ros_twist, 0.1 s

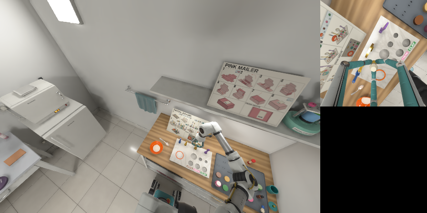R 555 -144 169, 1 0 -100, -100 7 -1, 11, tips 0 -11 199, 10 6 199, -11 7 199. Base. Camera 55 20 1163, 62 25 -74, 36 -93 -1

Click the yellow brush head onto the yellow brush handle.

twist: {linear: {x: 0.065, y: 0.176, z: -0.052}, angular: {x: -0.01, y: -0.02, z: 1.00}}
gripper: {position: 0.000}
thumb: {thumb_x: 0.000, thumb_y: 0.000, thumb_z: 0.000}
index: {index_x: 0.000, index_y: 0.000, index_z: 0.000}
middle: {middle_x: 0.000, middle_y: 0.000, middle_z: 0.000}
cmd_vel: {linear: {x: 0.000, y: 0.000}, angular: {z: 0.00}}
